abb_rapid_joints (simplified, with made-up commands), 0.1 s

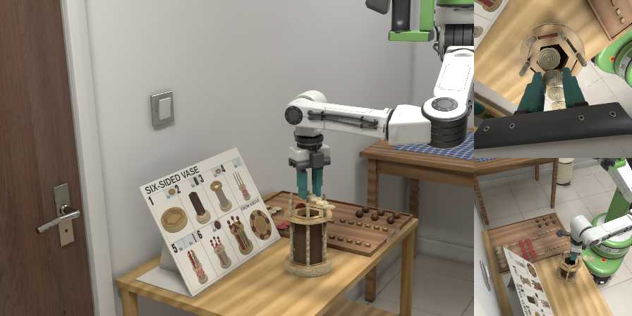R joints -101 69 91 101 -69 -93 -141, 629 321 217, 0 0 -100, -62 -79 0, 31. Torso joints 547. Base. Camera 29 1780 774, 47 -84 -28, -88 -48 -3
MoveAbsJ [-101.3,69.1,90.7,101.3,-69.3,-93.4,-141.5], v10, fine, tool0;
g_MoveTo 30.9;
Set_torso [546.7];
Set_base [0.0,0.0,0.0];

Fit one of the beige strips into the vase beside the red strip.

MoveAbsJ [-101.4,67.4,93.0,99.7,-67.1,-91.0,-140.6], v150, fine, tool0;
g_MoveTo 28.7;
Set_torso [547.8];
Set_base [0.0,0.2,0.0];
